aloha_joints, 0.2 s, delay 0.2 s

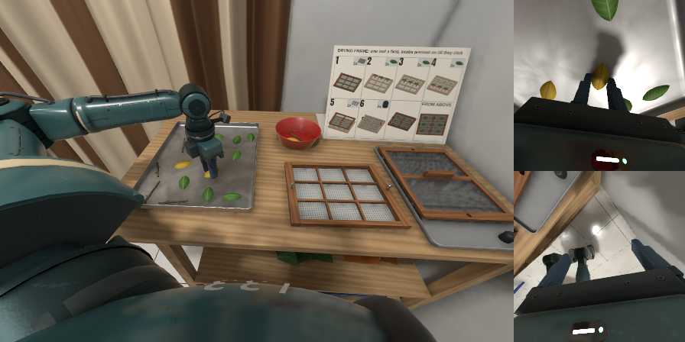R joints -27 125 24 106 118 -75 28, 418 -360 129, 0 0 -100, 0 -100 0, 110. L joints 74 81 -78 116 86 -88 17, 373 375 16, -1 0 -100, -31 -95 0, 29. Torso joints 277. Base. Head 32 44. Camera 99 43 409, 61 38 -69, 53 -85 0
[1.290, 1.410, -1.358, 2.027, 1.507, -1.537, 0.300, 0.26, -0.478, 2.181, 0.413, 1.847, 2.061, -1.305, 0.480, 1.00, 0.277, 0.000, 0.000, 0.000, 0.558, 0.769]

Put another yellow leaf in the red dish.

[1.297, 1.410, -1.351, 2.031, 1.516, -1.552, 0.303, 0.25, -0.477, 2.180, 0.413, 1.847, 2.061, -1.306, 0.480, 1.00, 0.277, 0.000, 0.000, 0.000, 0.555, 0.769]
